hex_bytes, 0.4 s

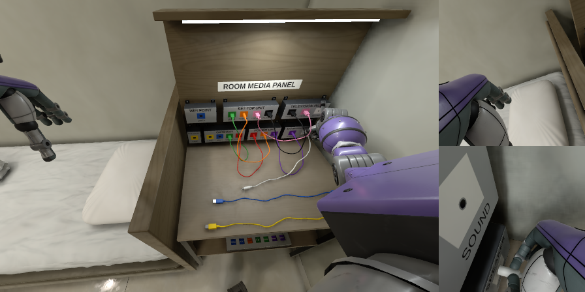R 454 515 580, -40 79 47, 90 43 5, 0, tips 16 36 105, 18 57 108, 7 46 62, -10 43 56. L -321 189 217, 0 100 0, 45 0 -89, 96, tips 15 12 123, 21 -106 124, 4 -106 125, -13 -107 122. Base. Head -27 46. Camera 1376, 0 72 70, 100 0 0

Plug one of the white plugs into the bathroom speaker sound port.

81680080B800800800FFF7FD7F0808800800800800800800800800800800800800800800800000800800800800800800800800800800800800800800800800800
